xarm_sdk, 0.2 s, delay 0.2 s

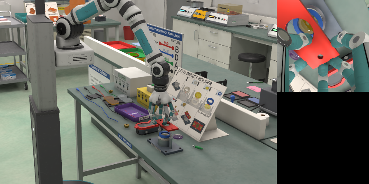R 382 -477 117, 1 -3 -100, -12 99 -3, 36, tips 0 -40 146, 32 -11 146, 11 15 145, -11 15 145, -34 -11 146. Base. Camera -374 -2093 861, 35 88 -32, 93 -36 2
arm.set_servo_cartesian([382.2, -476.5, 117.1, -178.1, 0.1, -173.0])
arm.set_gripper_position(193)
arm.move_thumb(0.0, -40.2, 146.3)
arm.move_index(32.0, -10.7, 146.1)
arm.move_middle(10.7, 15.4, 145.1)
arm.move_ring(-10.8, 15.4, 145.3)
arm.move_little(-34.4, -11.0, 145.8)
base.move(0.0, 0.0, 0.0)

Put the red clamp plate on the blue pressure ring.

arm.set_servo_cartesian([382.5, -477.3, 114.6, -177.7, 0.1, -173.1])
arm.set_gripper_position(111)
arm.move_thumb(0.0, -26.1, 141.2)
arm.move_index(13.8, -6.4, 138.9)
arm.move_middle(10.5, 3.3, 140.0)
arm.move_ring(-10.7, 4.2, 141.1)
arm.move_little(-15.6, -6.0, 138.0)
base.move(0.0, 0.2, 0.0)
